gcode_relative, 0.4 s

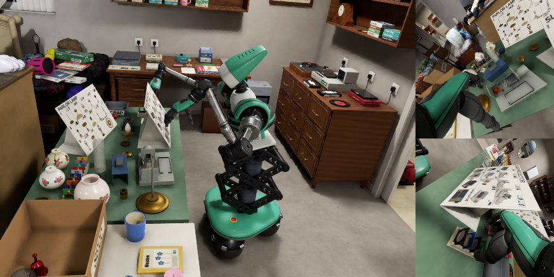R 599 -458 871, 30 0 -95, 13 99 4, 41, tips 15 8 124, 15 86 125, 7 43 74, -10 40 66, -21 39 59. L 483 324 1048, 1 0 -100, -100 -1 -1, 96, tips 15 12 123, 21 -106 124, 4 -106 125, -13 -107 122, -28 -104 102. Base. Camera 618 1710 1701, -17 -87 -46, -98 15 8

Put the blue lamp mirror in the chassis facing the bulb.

T1 G91 G1 X20.7 Y7.1 Z-21.9 A-1.8 B-1.0 C4.1 S41.3
